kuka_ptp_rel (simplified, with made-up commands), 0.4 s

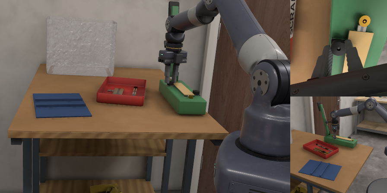R joints 50 62 43 0 75 167, 457 -482 83, 0 0 -100, -61 -79 0, 24. Torso joints 471. Base. Camera 93 932 402, 30 -92 -26, -94 -33 8

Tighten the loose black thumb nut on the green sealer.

PTP_REL {A1 0.10, A2 -0.25, A3 0.49, A4 0.28, A5 -0.35, A6 0.07}
GRIP(39.1)
